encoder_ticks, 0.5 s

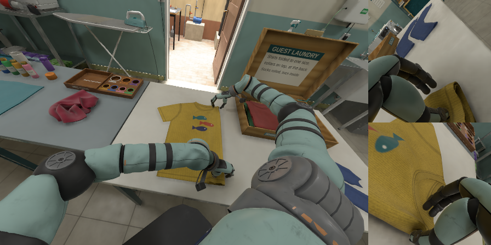R joints 32 81 -28 56 -77 76 87, 488 -582 830, -1 0 -100, 77 64 0, 33, tips 13 17 104, 18 62 105, 4 62 105. L joints 94 -10 -87 81 100 -38 -4, 181 -303 829, -11 -13 -98, 47 86 -17, 32, tips 12 -17 104, 18 -62 105, 3 -62 105. Torso joints 196. Base. Head -34 40. Camera 158 -52 1313, 50 -43 -75, -56 -83 10
2414,2973,1727,2689,1166,2907,3036,33,13,17,104,18,62,105,4,62,105,3122,1931,1058,2970,3188,1611,2000,32,12,-17,104,18,-62,105,3,-62,105,196,0,0,2048,1656,2504

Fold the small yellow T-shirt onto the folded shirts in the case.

2439,3005,1725,2729,1155,2921,3084,50,12,8,105,18,70,105,4,71,105,3231,1966,1062,3014,3252,1601,2038,50,12,-8,104,18,-71,105,3,-70,105,195,0,0,2048,1657,2504
